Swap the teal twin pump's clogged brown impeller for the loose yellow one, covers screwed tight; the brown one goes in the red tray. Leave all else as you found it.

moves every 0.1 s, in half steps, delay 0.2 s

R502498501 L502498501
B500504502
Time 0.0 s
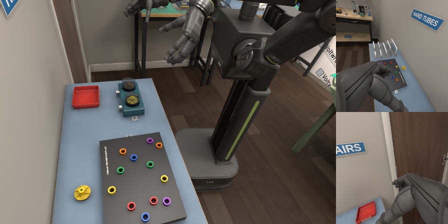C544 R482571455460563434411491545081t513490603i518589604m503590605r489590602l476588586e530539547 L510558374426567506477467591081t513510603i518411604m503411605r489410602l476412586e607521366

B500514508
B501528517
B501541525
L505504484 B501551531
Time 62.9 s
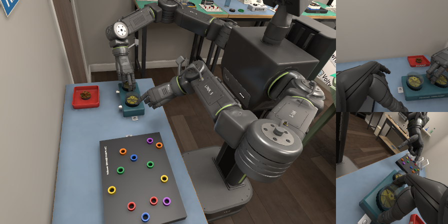C544 R478627420500600501547501412069t513499604i520580606m505580606r492534555l482533550e513574493 L502614381469582548584500554061t513510603i512411604m505463562r492466555l482467550e561572302

hold
hold
hold
Rt499506500i500497500m501496500
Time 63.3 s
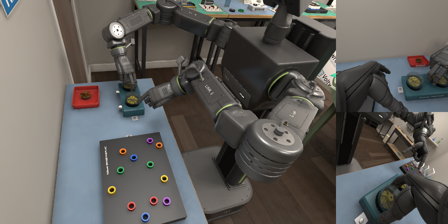C544 R478627420500600500556500417069t513499604i520580606m505580606r492534555l482533550e512575491 L502614381469582548584500554061t513510603i512411604m505463562r492466555l482467550e561572302

Rt499511500i500491500m501491500
Rt500507500i500489500m500489500
R502500501500508500500t500505500i500497500m500495500
R502500501500546500500t500508500i500498500m500497499
R502500501502590501500t502526496i499490499m500489497r500500498l501500499e533480557
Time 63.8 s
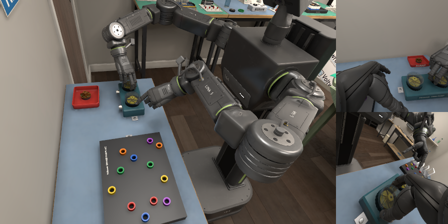C544 R478627420500600500556500417055t512506604i520573606m506573606r492534555l482533550e512575491 L502614381469582548584500554061t513510603i512411604m505463562r492466555l482467550e561572302

R502500501502628501500t504541489i498480498m499480495l501500498
R502498501499644502500t504545485i498477497m499476494r500500497
R503498500497644500500t504545484i498474496m499474493l501500498e544438545
R503500500496638502500t503542485m500475493r500500498l501500498e532440524
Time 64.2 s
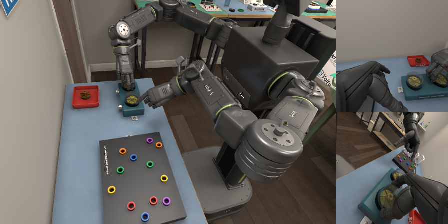C544 R478627420500600502523502403051t513509604i520573605m505573605r492534554l482533549e516572498 L502614381469582548584500554061t513510603i512411604m505463562r492466555l482467550e561572302

R506500499497636500500t502537489i498479497m500479495r500500498e516464509
R504498498496638502500t501529493i498484498m500483497r500500498l500500498
R501498498496646502500t501519497i498489499m499488498r500500498l500500498
R500498500496652505500t502512499i498492500m500491499r500500498
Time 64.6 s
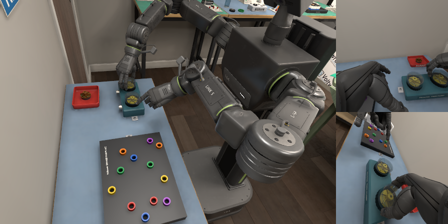C544 R478627420501600502450502413051t512510605i521573605m506573605r492534551l483533546e522564504 L502614381469582548584500554061t513510603i512411604m505463562r492466555l482467550e561572302

R500498500499656504500t502509499i498494500m500492499r500501498l500501498e456466405
R501498498499656504500t501507500i498495500m500493500l500501499e457436369
R501498498502656504500t500513499i498492500m500491499e468408337
R502498501503656502500t501526496i499486499m500486498r500501500l500501500e488394317
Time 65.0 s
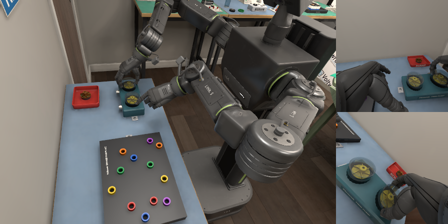C544 R478627420502600500404502473052t513508604i520573605m506573605r492534549l482533544e518562497 L502614381469582548584500554061t513510603i512411604m505463562r492466555l482467550e561572302

R502498501505658504500t504540488i498479497m499479495e507398304
R502496504505658504500t505547483i498476496m499476493r500501499e521418307
R502496501503634502500i498476496e519452345
R502496501502588504500t503544485i498477496m500478494l500501499
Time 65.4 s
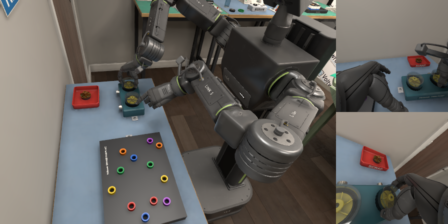C544 R478628420502600499415502553051t512508604i520572605m505572605r492535548l482534544e515547472 L502614381469582548584500554061t513510603i512411604m505463562r492466555l482467550e561572302

R502496501500544503500t502538489i498481498m500481496r499501499
Rt502529494i498485499m500485498
Rt503521497i498490500m500489499
Rt502516498i498493499m501492498
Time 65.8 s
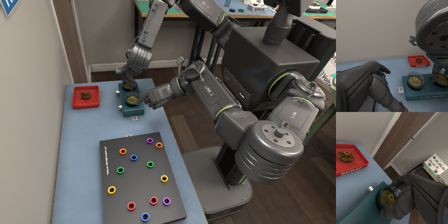C544 R478628419500600500457500590051t512508605i521571605m505572605r492536547l482535543e517541454 L502614381469582548584500554061t513510603i512411604m505463562r492466555l482467550e561572302

Rt502512499i499494500m501493499
Rt501510499i499496499m501495499
Rt500505500i500498500m500497500
R502496501t500501500i500500501m499500500
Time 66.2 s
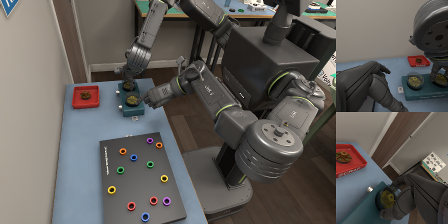C544 R478627420500600500459500591053t513507604i520572605m506572606r491536547l482535543e518541453 L502614381469582548584500554061t513510603i512411604m505463562r492466555l482467550e561572302

Rt499500500i500501500m499501500
R502498501t500499500i500502500m500502500
R502500501500472500500t500499500i500502500m500502500
R500500503500428500500t500497500i500503500m500503500
R500500503500386500500t500491500i500508500m500508500r500500502l500500502
R503500502501360498500t500493500i500507500m500506500r500498505l501498504e505502618
R506500499500348497500t500497500i500503500m500503500r500499503l501497504e493544661
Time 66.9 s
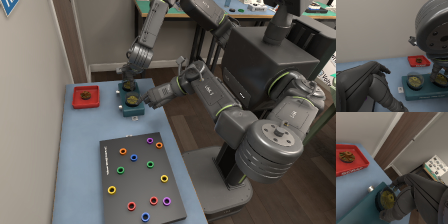C544 R478627420500600500449500586059t512504604i520575606m505575606r491536547l482535543e518540455 L502614381469582548584500554061t513510603i512411604m505463562r492466555l482467550e561572302

R507500498498344499500i500498500r500499505l501498504e491590692
R504498498497344500500r500499504l500500502e499624700
R502498501498346503500t500501500l500500502e514640684
R500496507498348503500m500499499e527622649
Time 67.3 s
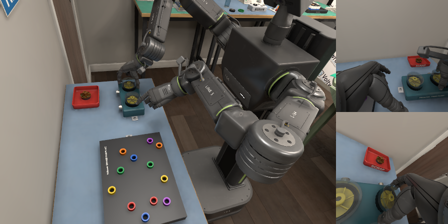C544 R478628419502600501403502526070t512498604i520581606m505580606r491535552l482533547e518544476 L502614381469582548584500554061t513510603i512411604m505463562r492466555l482467550e561572302

R498496509498352503500r500500501l500500501
R498496506496356502500l500500501
R496496502496362502500e510556537
R496494499493364502500
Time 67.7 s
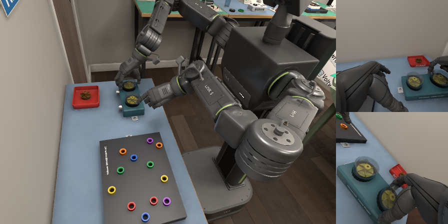C544 R479628420502600502415503447068t512499605i520579606m505579605r491534555l482533549e520562500 L502614381469582548584500554061t513510603i512411604m505463562r492466555l482467550e561572302

R496494499494358501500
R498494499493352500500
R502496497494346498500e449544430
R504496495494354498500
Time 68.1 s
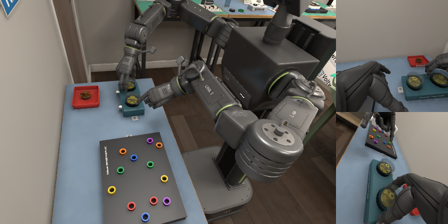C544 R478628420500600503473503404068t512499605i520579606m505579605r491534555l482533550e520570504 L502614381469582548584500554061t513510603i512411604m505463562r492466555l482467550e561572302

R505494494494394498500e459514428
R504496495496438499500e476502452
hold
hold
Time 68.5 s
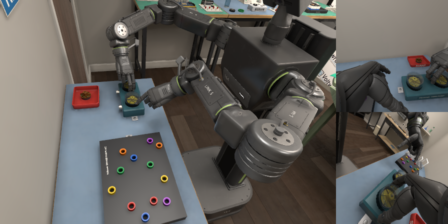C544 R478628420500600501546501411068t512499604i520579606m505579605r491534555l482533550e513576494 L502614381469582548584500554061t513510603i512411604m505463562r492466555l482467550e561572302

hold
hold
R503498500500500500500
R503498500t500504500i500497499m500495500
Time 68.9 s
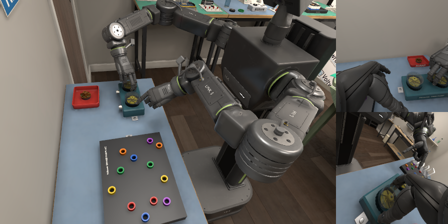C544 R478627420500600500556500417068t512499604i520579606m505579605r491534555l482533550e512576491 L502614381469582548584500554061t513510603i512411604m505463562r492466555l482467550e561572302

Rt500510500i500492499m500489500
Rt500508500i500494500m500496500
Rt500510500i499496501m500495500r500500499
R502500501500518500500t501523497i499490500m500488498r500500498l501500498
R502500501502560501500t503539490i498481498m500480495
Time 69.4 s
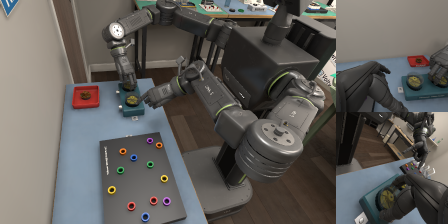C544 R478627420500600500556500417055t512506605i520573605m505573605r491534555l482533550e512576491 L502614381469582548584500554061t513510603i512411604m505463562r492466555l482467550e561572302

R502500501502604501500t504544487i498478497m500478494r500500498
R502500501502634501500t504545484i498475495m500474493r500500498l501500498e548466573
R502500501499646502500m500475493r500500498
R502500501497646500500t503540488i498478497m499478495r500500498l500500498
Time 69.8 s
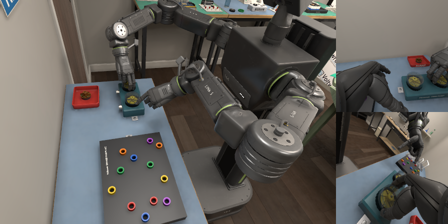C544 R478628420500600501536501407051t513509605i520572606m505572605r491534553l482533548e515575496 L502614381469582548584500554061t513510603i512411604m505463562r492466555l482467550e561572302

R504500501496640502500t502532492i497482498m499481497r500500498l500500498e527460525
R503500500496640502500t501523496i497487499m499486498r500500498e508484506
R503500500496642502500t501514498i498492499m500490499r500500498l500501498
R500498500498650503500t501508499i499494500m500492500r500501498
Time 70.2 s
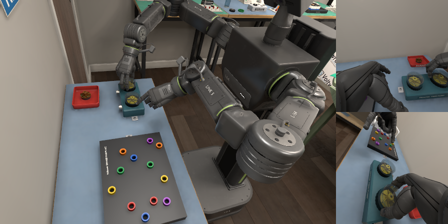C544 R478628420501600502460502408051t513509605i521572605m505572605r492534551l482533546e521567504 L502614381469582548584500554061t513510603i512411604m505463562r492466555l482467550e561572302

R500498500498654506500t501506500i499495500m500493500e459474425
R501498498499656504500t500509499i499492500m500490499l500501499e453446388
R501498498501656506500t500519498i499487500m500486498r500501500l500501500e459414356
R500498500502658504500t502534492i498481498m500480496e473396331
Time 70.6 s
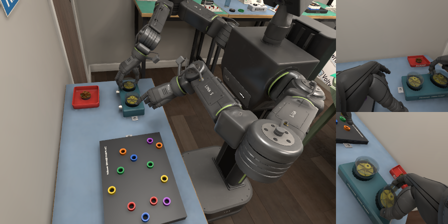C544 R478628420502600501408502461053t513508605i521573605m505573605r492534549l482534544e519566500 L502614381469582548584500554061t513510603i512411604m505463562r492466555l482467550e561572302

R500498503505658504500t504545484i498475496m500475493e492390315
R502498504505658504500t506546484m499475493r500501499e511400307
R502496504505654504500t508544485i496478496l500500499e522422315
R502496504503618502500t510538489i495481497m498478495e523450361
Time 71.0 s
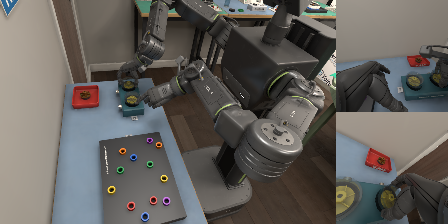C544 R478628419502600499409502541050t510508604i522571605m506572605r492535549l482535544e514552478 L502614381469582548584500554061t513510603i512411604m505463562r492466555l482467550e561572302

Rt518530494i494486498m497482497r500501499
R507494508500536500500t527520498i494492499m496486498
R508494506t525513501i494494500m495489499
R502496501500510500500t521509501i495495500m497492499
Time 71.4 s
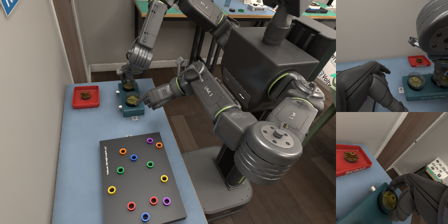C544 R477628419500600500453500588046t495512602i524568605m509572605r492536547l482535543e517542455 L502614380469582548584500554061t513510603i512411604m505463562r492466555l482467550e561572302

R497496498t516507501i497496500m499496499
Rt514505501i498497500m500498500r500499500
Rt512505501m501499500r500499501l501500501
R498498499t513512500i499494500m501495499r500499502l501499502
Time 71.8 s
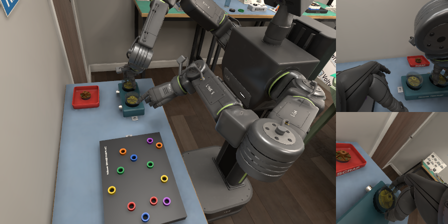C544 R479628420500600500458500591049t503508604i520571605m504569605r492537547l481535543e517541454 L503613381469582548584500554061t513510603i512411604m505463562r492466555l482467550e561572302

Rt515526496i499487499m500488497
Rt515540489i498479497m500481495l500500501
Rt515547483i498475495m500477493r500500499l500501499
Rt514546484
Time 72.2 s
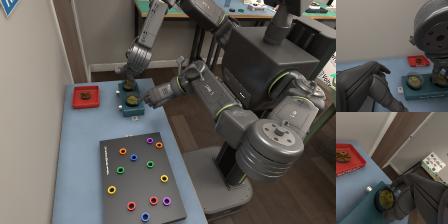C544 R479628420500600500459500591050t507508604i520571605m504570605r492535549l482534545e517541453 L502614381469582548584500554061t513510603i512411604m505463562r492466555l482467550e561572302

Rt515541487i498478496m501480494r499501498
Rt515536490i497481497m501483495l500500499
Rt515527494i497486498m501487497
Rt514520497i497489499m500491498
Rt512516499i498491500m500493499
Rt511514499i498493500m500494499
Rt509511500i499494500m501496500
Rm501495499
Rt512520498i499490499m501491498r500500501l500500501
Rt512532493i499484498m500485496
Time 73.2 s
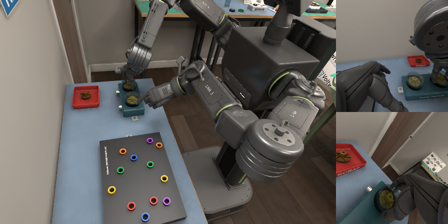C544 R479627420500600500459500591051t508507604i519571605m504570605r491536547l482535543e517541453 L502614381469582548584500554061t513510603i512411604m505463562r492466555l482467550e561572302

Rt513546484i498476495m500478493
hold
Rt513541487i498478496m501481494r500500499l501500499
Rt513535491i498482497m501484496
Rt514526496i498486499m501488498
Rt513519497i498490499m501492498
Rt511514499i499492500m501494499
Rt509511500i499494500m501495500
Rt508510500m501496500
Rt510515499i499492500m501494499l500500501
Rt510525496i499487499m501488497r500500501
Rt511540490i499479497m501481495
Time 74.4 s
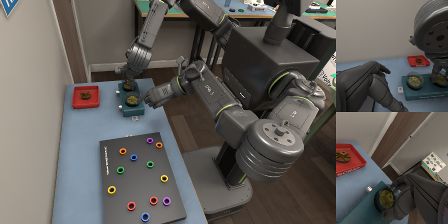C544 R479627420500600500459500591051t509507604i519572605m504570605r491536547l482535543e517541453 L502614381469582548584500554061t513510603i512411604m505463562r492466555l482467550e561572302

Rt512547483i498475495m500477493
Rt512545484i498476495m500479493r500500499
Rt512541487i498479496m501481494l500500499
Rt512534492i498482498m501485496
Rt512525496i498487499m501489498
Rt508516499i499492500m501493499
Rt502505500i500497500m500498500
Rt499500500i501500500m500500499
Rt500499500i500501500m500501500
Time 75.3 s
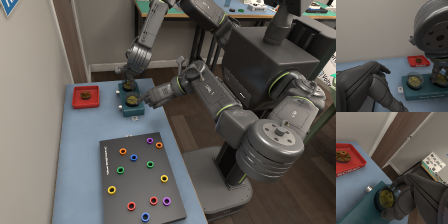C544 R479627420500600500459500591051t509507604i520572605m504570605r491536547l481535543e517541453 L502614381469582548584500554061t513510603i512411604m505463562r492466555l482467550e561572302

R498498499500498500500i500502500m500501500
R500492500500492500500t502499500i500503500m500502500e507492498
R502484501500482500500t503494500i500506500m501506500r500500501l500500501e512482501
R502474501500470500500t504489499i500511500m502512500r500500503l501498502e517474510
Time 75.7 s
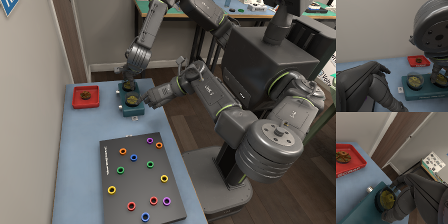C544 R478627420500600500459500591055t508505604i520574605m503572605r491536547l481535543e517541453 L502614381469582548584500554061t513510603i512411604m505463562r492466555l482467550e561572302

R503464502499460502500t503487500i500511500m502515500r500499503l501499504
R503456510496458505500t502488499i500508499m501512500r500498505
R501452518493460512500t501494499i500504499r500499503l500500502
R502452534487472525500r500501503l500500501
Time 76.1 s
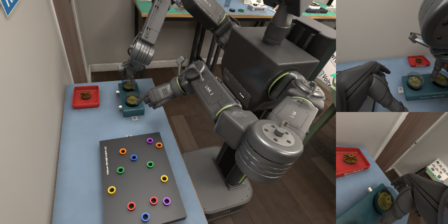C544 R478624420500600500446500584081t512492604i520586605m505586606r491535550l482533546e520538455 L502614381469582548584500554061t513510603i512411604m505463562r492466555l482467550e561572302

R506452546481484533500r500500502l500500501
R507454555474492538500r500499502l500500501
R506456559470498540500r500499502l500500501e533492611
R506458559470498540500t500501501l500500501e528512625
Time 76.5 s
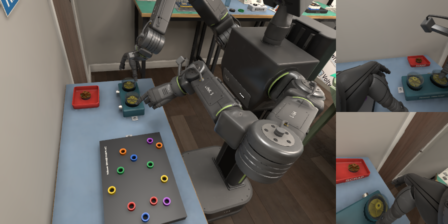C544 R478616425487599492434498575081t512489603i520589604m505590606r492534554l482533548e525532465 L502614381469582548584500554061t513510603i512411604m505463562r492466555l482467550e561572302

R505460558469500542500l500500501e523534631
R505460558470500540500e522548628
R505462554472500539500l501500501e523558621
R504466545478500533500e520556601
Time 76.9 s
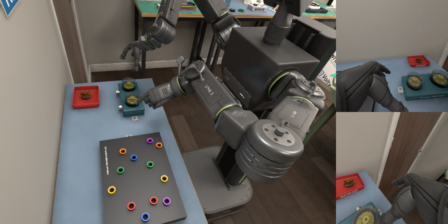C544 R477610433467591476434495575081t512490603i520589604m505590606r492534555l481533549e530531484 L502614381469582548584500554061t513510603i512411604m505463562r492466555l482467550e561572302

R505476534483500527500e516550576
R503484520
Rl500499501
R502496504498502503500
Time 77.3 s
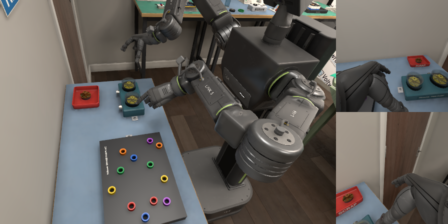C544 R477605440452581466435493575081t512490603i520589604m505590606r492534556l482533549e534540501 L502614381469582548584500554061t513510603i512411604m505463562r492466555l482467550e561572302

hold
R503498500
hold
hold
